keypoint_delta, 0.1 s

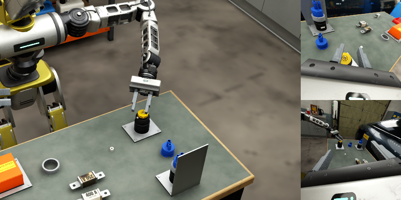R -362 1045 1171, 97 7 23, 24 -42 -88, 110. L 60 1233 1357, -16 40 -90, -98 0 17, 38. Base. Camera 1349, 5 66 75, 100 -8 0

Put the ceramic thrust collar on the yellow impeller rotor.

L484494487512511499513511506 B500500500
